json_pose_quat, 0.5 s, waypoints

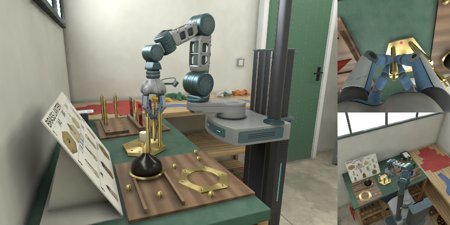R 460 28 137, 1 2 -100, 79 61 2, 11, tips 0 -15 156, 15 0 156, 0 15 157, -15 0 157. Base. Camera 693 1013 394, -28 -93 -24, -96 30 -1
{"arm": {"position": [0.460, 0.028, 0.137], "rotation": [0.002, 0.443, 0.896, 0.009], "gripper": 0.011, "thumb": [0.000, -0.015, 0.156], "index": [0.015, 0.000, 0.156], "middle": [0.000, 0.015, 0.157], "ring": [-0.015, 0.000, 0.157]}, "base": [0.000, 0.000, 0.000]}

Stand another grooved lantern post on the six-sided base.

{"arm": {"position": [0.459, 0.028, 0.125], "gripper": 0.000, "thumb": [0.000, 0.005, 0.144], "index": [-0.019, 0.003, 0.131], "middle": [-0.001, -0.022, 0.128], "ring": [0.021, 0.003, 0.130]}}
